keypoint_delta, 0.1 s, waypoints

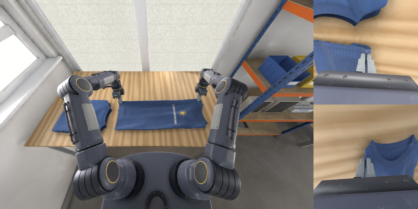R 337 699 550, 0 98 -21, 0 -21 -98, 4. L -288 700 526, 0 98 -21, 0 21 98, 4. Base. Head 0 54. Camera 754, 0 82 58, 100 0 0

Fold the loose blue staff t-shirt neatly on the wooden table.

R498524525500499494500501503 L503522521499501501499503510 B500500500 E496497
